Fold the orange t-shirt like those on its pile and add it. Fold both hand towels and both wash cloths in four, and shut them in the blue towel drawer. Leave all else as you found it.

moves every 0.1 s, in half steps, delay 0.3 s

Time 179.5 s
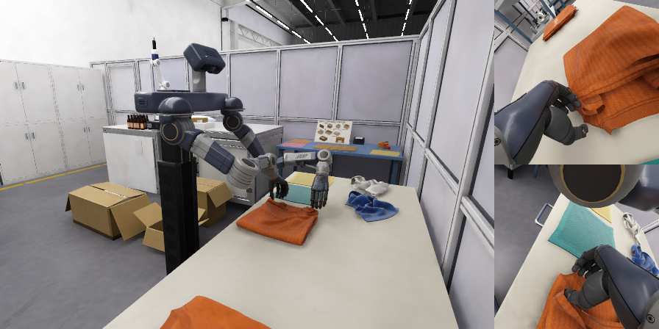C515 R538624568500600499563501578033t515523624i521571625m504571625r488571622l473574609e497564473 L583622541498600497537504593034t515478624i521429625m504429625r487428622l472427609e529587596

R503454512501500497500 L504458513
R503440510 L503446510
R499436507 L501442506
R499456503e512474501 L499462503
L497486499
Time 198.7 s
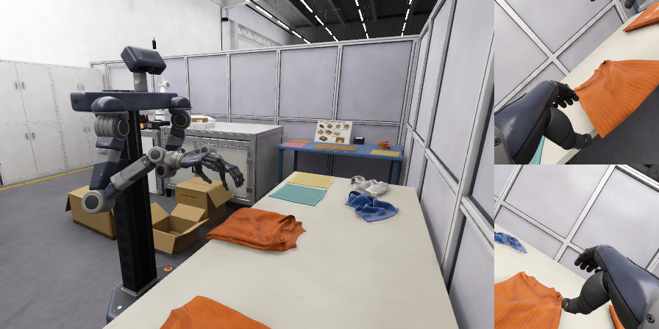C515 R472571495571570497568430478067t515506624i521588625m504588625r488589622l473588609e356601491 L482604548531591472432542560067t515494624i521412625m504412626r487411621l472409609e385601605

R509480513514500488500e514510556
R504490513515500490500e507508559
R500500513514502493500e498506559
R497512512513502496500e488502557
R495524513512502497500e478500555
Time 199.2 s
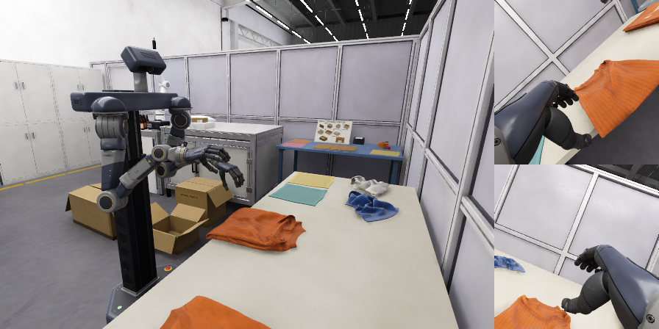C515 R475564500579561505560426469067t515506624i521588625m504588625r488589622l473588609e361604504 L482604548531591472432542560067t515494624i521412625m504412626r487411621l472409609e385600605

R492534511510502497500e467496552
R487544509507504501500e459492544
R481554507504504505500e454490538
R476560505501502506500e450488529
R472564502497502508500e445486520
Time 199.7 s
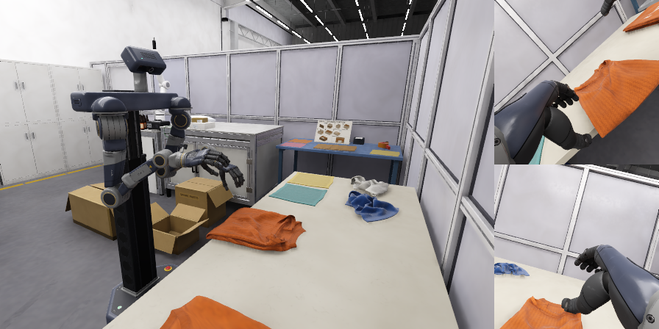C515 R474571503580559510557429460067t515506624i521588625m504588625r488589622l473588609e354604519 L482604548531591472432542560067t515494624i521412625m504412626r487411621l472409609e385600605

R466566499495502509500e444484512
R462564494492502511500e444482503
R461560493490502512500e446480495
R461558488487500511500e448480490
R459554484485498510500e450480484
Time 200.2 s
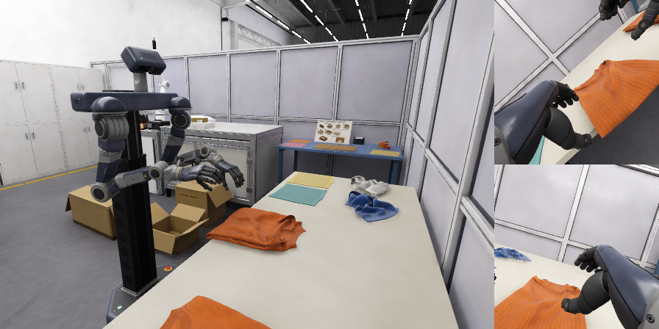C515 R466589503576565506562432460067t515506624i521588625m504588625r488589622l473588609e339600524 L482604548531591472432542560067t515494624i521412625m504412626r487411621l472409609e385601605

R460546482485498510500e455480480
R463538480485500510500e460480477
R467532478484498508500e465480475
R469526477483498506500e470482475
R473520477485498505500e472486476
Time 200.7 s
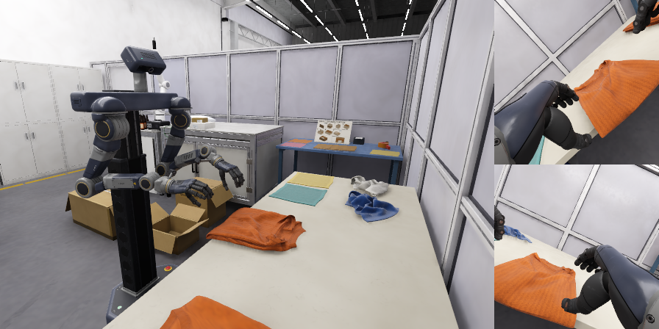C515 R455603498569572497568433470067t515506624i521588625m504588625r488589622l473588609e326594519 L482604548531591472432542560067t515494624i521412625m504412626r487411621l472409609e385601605

R477514480487498504500
R482510482488498503500
R487506486490498503500
R488504490492498502500
R492502493494498501500
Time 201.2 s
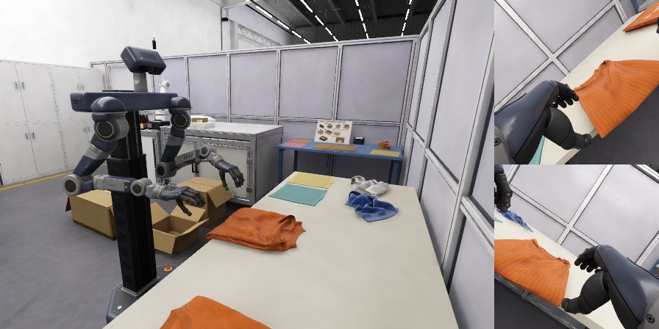C515 R448608491566574489572433481067t515506624i521588625m504588625r488589622l473588609e319590513 L482604548531591472432542560067t515494624i521412625m504412626r487411621l472409609e385601605

hold
hold
hold
R503510501498500496500 L488518503489502487500
R507520501496500493500 L480536505478502477500
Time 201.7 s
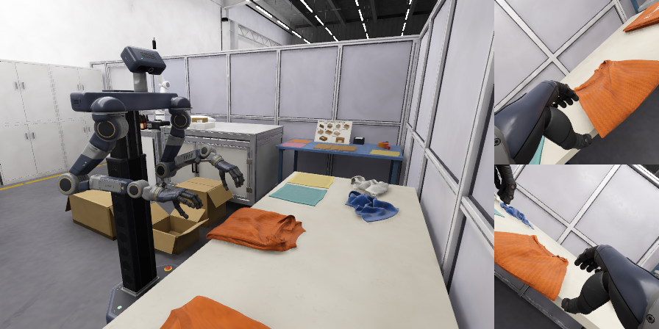C515 R447609489565574487573433484067t515506624i521588625m504588625r488589622l473588609e317589510 L482604548531591472432542560067t515494624i521412625m504412626r487411621l472409609e385601605

R508524503497500490500 L478542511477500476500
R506524504498500492500 L483540511480500477500
R506522504499500494500 L490536507483500479500e490486580
R505520502499500494500 L495528504486500485500e508494572
R505518502497500495500 L498526505490498489500e510498548
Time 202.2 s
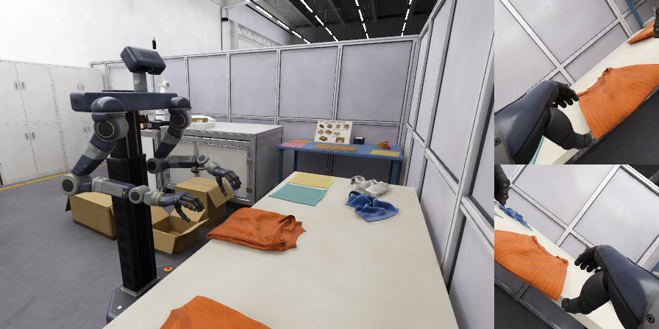C515 R448614489570570485569429486067t515506624i521588625m504588625r488589622l473588609e319590513 L479612548546578458442562553067t515494624i521412625m504412626r487411621l472409609e370593611

R504516500498500496500 L495530504491498491500e502498517
R504516498500500496500 L496526502490500489500e494498492
R504532500498500487500 L500536500487500486500e489500454
R504554500497500479500 L501554497484500481500e492506424
R507560501495500476500 L505556496482498477500e508514429
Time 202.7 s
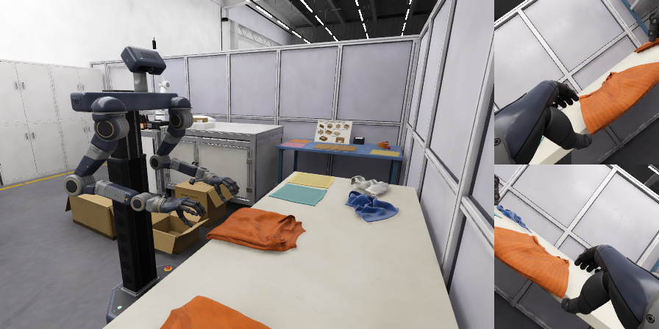C515 R450619490573567485565425487067t515506624i521588625m504588625r488589622l473588609e321592514 L478620549554568451449573546067t515494624i521412625m504412626r487411621l472409609e371592621

R511550499495500476500 L507544492483498479500
R521532498496500482500 L514528487487500486500
R533514495 L525512479
R549502491 L538504468
R561500488 L547502459
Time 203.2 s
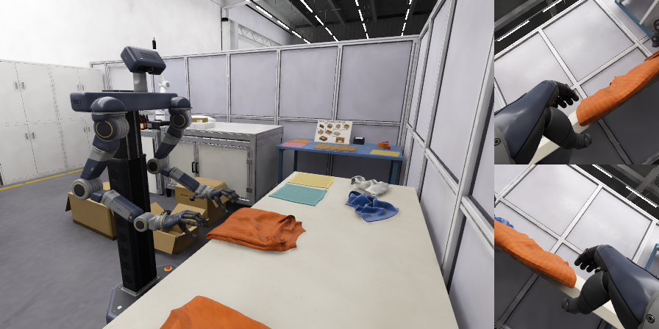C515 R454631489585550482549413490067t515506624i521588625m504588625r488589622l473588609e330597515 L480631547565550442462587533067t515494624i521412625m504412626r487411621l472409609e374596607

R546500489 L536500469
R520498495
L497498499
hold
L498498501
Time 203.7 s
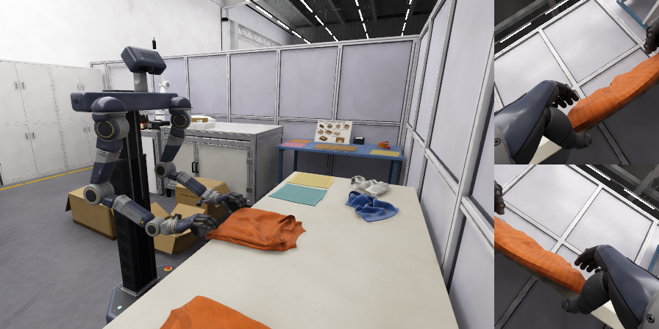C515 R466632486585550482549413490067t515506624i521588625m504588625r488589622l473588609e340601514 L490632539564550442462587533067t515494624i521412625m504412626r487411621l472409609e384600606

hold
hold
L500498500
L500498500
hold
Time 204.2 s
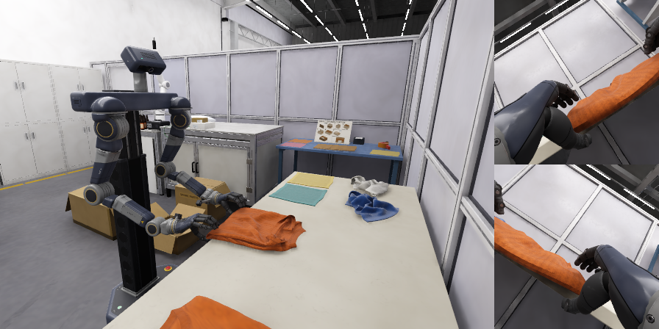C515 R465632486585550482549413490067t515506624i521588625m504588625r488589622l473588609e340601514 L489632539564550442463587533067t515494624i521412625m504412626r487411621l472409609e383600606

hold
Rt500506500i500494500m500495500r500495500l500498500 Lt500495500i500505500m500505500r500505500l500505501
Rl500498500
Ri500494500m500495500r500495500l500499499 Lt500495500i500505500m500505500r500505500l500504500
Rt500505500i500495500m500495500r500495500l499502499 Lt500495500i500505500m500505500r500505500l500503499
Rt500504500i500495500m500495500r500495500l499503498 Lt500496500i500505500m500505500r500505500l500503500
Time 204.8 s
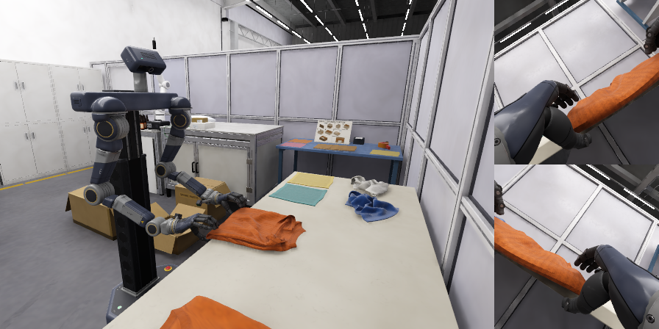C515 R465632486585550482549413490059t515510624i521584625m504584625r488585622l473584611e340601514 L489632539564550442463587533060t515491624i521416625m504416626r487415621l473414610e384600606

Rt500504500i500495500m500495500r500495500l499503498 Lt500496500i500505500m500505500r500505500l500504500
Rt500504500i500495500m500495500r500495500l499508498 Lt500496500i500505500m500506500r500505500l500505500
Rt500504500i500495500m500495500r500495500 Lt500496500i500505500m500506500r500505500
Rt500504500i500495500m500495500r500495500 Lt500496500i500505500m500506500r500505500l500504500
Rt500504500i500495500m500495500r500495500 Lt500496500i500505500m500506500r500505500l500505500
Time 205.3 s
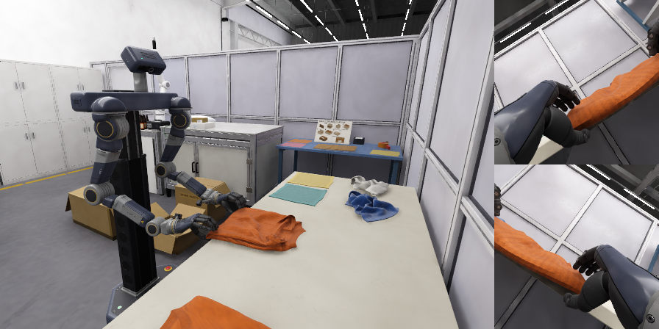C515 R465632486585550482549413490046t515516624i521576625m504577625r488578622l473584611e340601514 L489632539564550442463587533047t515485624i521423625m504423626r487422621l473420609e384600606

Rt500504500i500496500m500495500r500495500 Lt500496500i500505500m500506500r500505500l500505500
Rt500504500i500496500m500495500r500495500 Lt500496500i500505500m500506500r500505500l500505500
Ri500496500m500495500r500495500 Lt500496500i500505500m500506500r500505500l500505500
Rt500503500i500496500m500495500r500495500 Lt500496500i500505500m500506500r500505500l500505500
Rt500504500i500496500m500495500r500495500 Lt500495500i500505500m500506500r500505500l500505500
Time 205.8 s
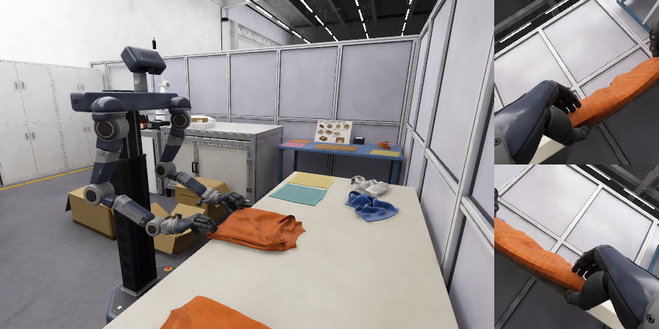C515 R465632486585550482549413490033t515521624i521569625m504569625r488570622l472590609e340601514 L489632539564550442463587533032t515479624i521431625m504433626r487430621l473427609e384600606

Ri500495500m500495500r500495500 Lt500495500i500505500m500506499r500505500l500505500
Rt500504500i500495500m500495500r500495500 Lt500495500i500505500m500506499r500505500l500505500
Rt500504500i500495500m500495500r500495500 Lt500495500i500505500m500506499r500505500l500505500
Rt500504500i500495500m500495500r500495500 Lt500494500i500505500m500506500r500505500l500505500
Rt500505500i500495500m500494500r500495500 Lt500494500i500506500m500506500r500505500l500505500
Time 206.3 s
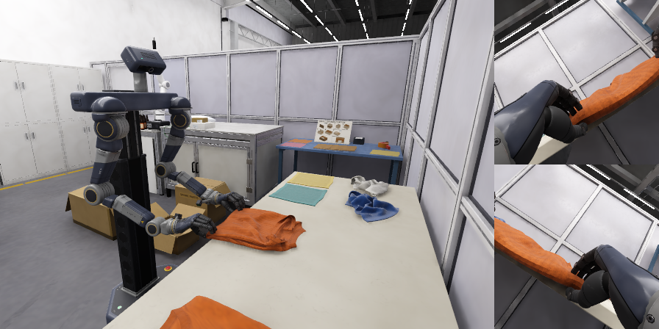C515 R465632486585550482549413490021t515526624i521562625m504562625r488562622l472590609e340601514 L489632539564550442463587533019t515474625i521438625m504441626r487438622l472435609e384600606

Ri500494500m500494500r500495500 Lt499493499i500506499m501507499r500505500l500505500
Rt499505500i500493500m500493499r500495500 Lt499492499i500507499m501508498r500505500l500505500
Rt499506499i500492499m500492498r500495500 Lt499492499i500507499m501508498r500505500l500505500
Rt499507499i500491498m500492498r500494500 Lt500497500m500505499r500505500l500505500
Rt499507499i500492498m500493499r500494500 Lt500497499i500507499m500502499r500506500l500505500
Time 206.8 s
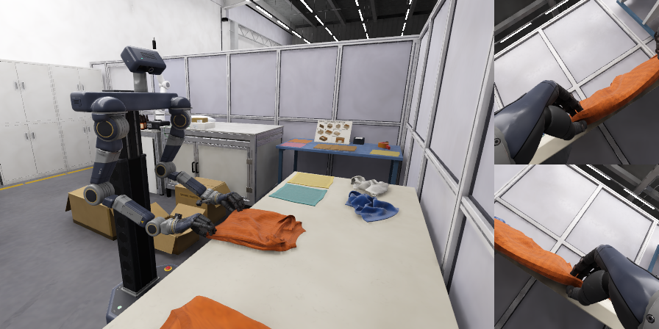C515 R465632486585550482549413490013t516529625i521557627m504556627r488555622l472590609e340601514 L489632539564550442463587533009t515470625i521445626m504446627r487446622l472443609e384600606

Rt500511497m501495498 Lt500492498i500505499m500504498l500505500
R498502501t502526490i498484493m501491495r500497499l500499500 Lt502476493i499510496m501508496
Rt504539482i497477490m502487493l500498501 Lt504463485i498517492m501512494
Rt504539480i498476488m501486492 Lt505457479i498521489m501514493
Rt504538481i499475488l500498501 Lt505458479
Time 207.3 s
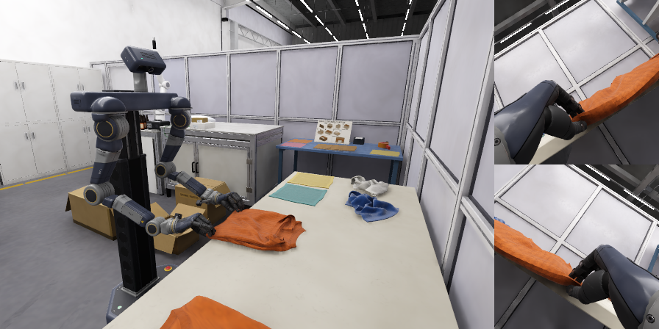C515 R465631486585549482548413490006t516532625i521553626m504553627r488549622l472590609e340601514 L489632539564550442463587533006t515469625i521448626m504448627r487452622l472450609e384600606

Rm497487493
Rl501500500 Li498523489
Lm501515492
Lt505459479
Lt505459479
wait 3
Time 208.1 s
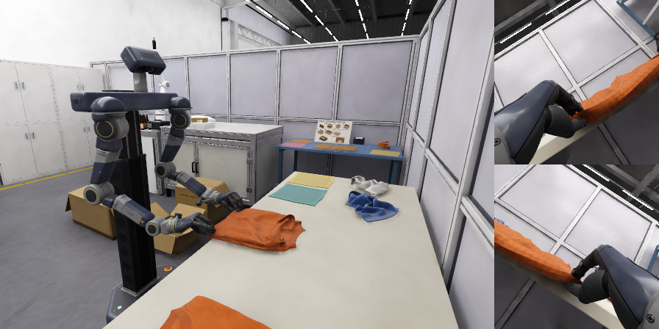C515 R465631486585549482548413490003t517535624i521552626m509552626r488548622l473588609e340601514 L489631539565550442463587533003t515466625i522447626m503448627r487452622l472451609e384600606

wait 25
Re496498487
Re494498478
Re496498478
R498504501e495498480 L502498499
R505476497504500509500e488496486 L507472496504500507500
R513444494507500514500 L513440494509500513500
R516426492506500517500 L517424494510500515500
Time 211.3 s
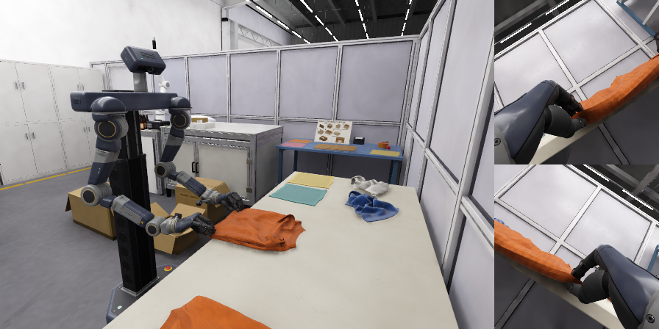C515 R465631486585549482548413490003t517535624i521552626m509552626r488548622l473588609e339601510 L489631539565550442463587533003t515466625i522447626m503448627r487452622l472451609e384600606

R520424490507500514500 L521426492507500514500
R518440491504500509500 L521442492504500509500i496523489
R516458492503500505500 L518458491503500505500
R516468492503500505500 L514468493501500506500
R514470493503500505500 L513466491501500506500
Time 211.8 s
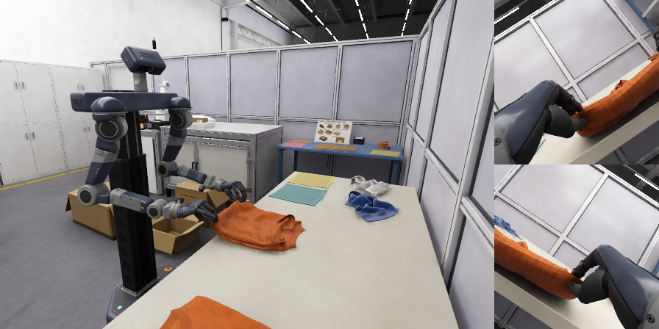C515 R470615484578561485559421485003t517535624i521552626m509552626r488548622l473588609e338600508 L494615537558561446453579539003t515466625i522448626m503449627r487452622l472451609e387601614

R513468491503500505500 L513466491t505458479i496523489
R517464489503502505500 L516464492503500505500
R520462490503502505500 L521462492504500507500
R522462489503500505500e537508502 L522464491504498507500
R523452489504500507500e555514526 L523456489504500509500
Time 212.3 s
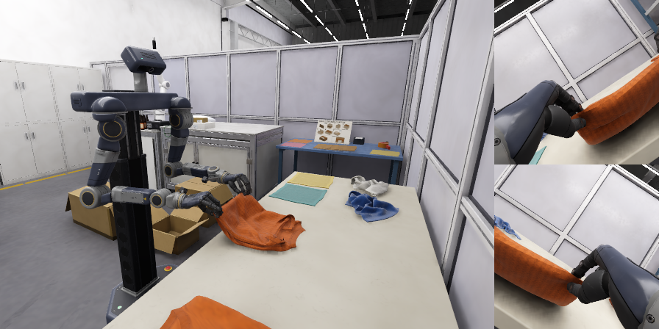C515 R474606482575565487563424483003t517535624i521552626m509552626r488548622l473588609e344602504 L498606534555565447450576541003t515466625i522448626m503449627r487452622l472451609e394603614

R525444488504502509500e586516576 L525444488505500511500
R524436490505500511500e620506617 L527436491505498511500
R523426489505500511500e643486615 L525430492506498513500
R521430497507498514500 L521426492506500513500
R517422485504500513500 L518422491506500513500
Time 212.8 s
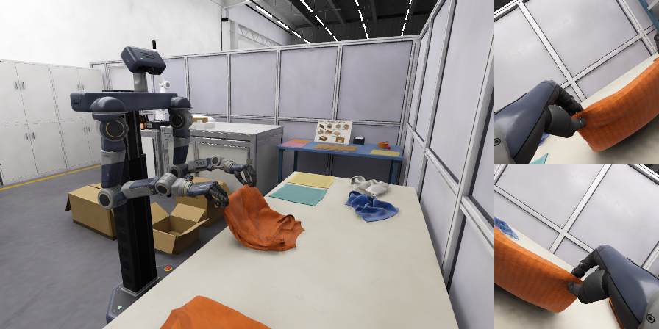C515 R481593478569571489568430479003t517535624i521552626m509552626r488548622l472588609e364605518 L505593531549571450443570544003t515466625i522448626m503449627r487452622l472451609e407605609

R516422488506500513500 L517422489506500513500
R515422490506500513500 L515422490506500513500
R513420491506500513500e609434509 L513422491506500513500
R513420494506500513500 L512420492506500513500
R511420495506500513500 L510420493506500513500
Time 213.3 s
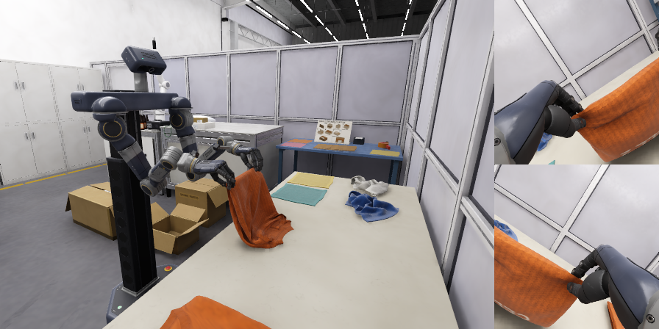C515 R487573476560580495577441476003t517535624i521552626m509552626r488548622l473588609e399593533 L511573528540580455435559547003t515466625i522448626m503449627r487452622l472451609e432601602

R508418494506502513500 L508418494506500513500
R505432496505502511500 L505434496505500511500
R499464498 L500464500
hold
hold
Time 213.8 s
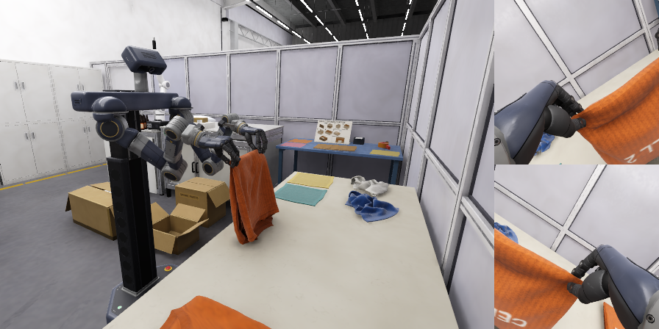C515 R490553474550587499583452472003t517535624i521552626m509552626r488548622l472588609e421575530 L514553527530586459429549550002t515466625i522448626m503449626r487452622l472451609e456588593

hold
hold
hold
L496500500
hold
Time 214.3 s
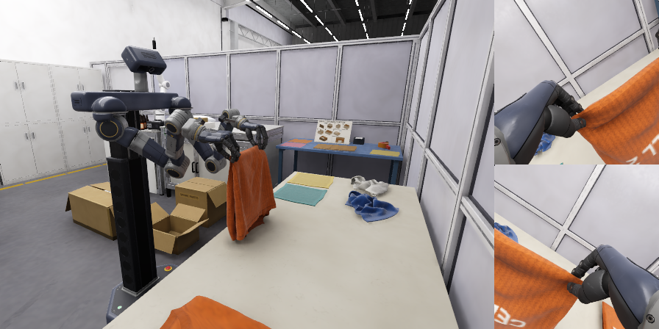C515 R490552474550587499583452472003t517535624i521552626m509552626r488548622l472588609e422574530 L514552527530586460428548550002t515466625i522448626m503449626r487452622l472451609e457587593

R498498501
hold
hold
hold
L496496500
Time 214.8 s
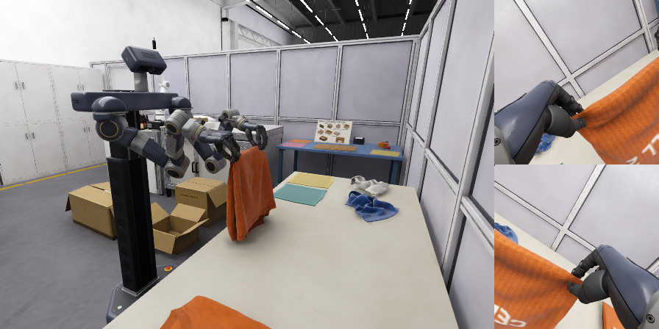C515 R490552474550587499583452472003t517535624i521552626m509552626r488548622l472588609e422574530 L514552527530586460428548550002t515466625i522448626m503449626r487452622l472451609e457587593

R496488502e504484503 L496486500e507486505
R496474500e504470503 L497472499e507470505
R496460500e504458498 L498460501e504458500
R497450499e506452495 L496450502501500502500e507452496
R497446499e506450495 L496446502e509450496
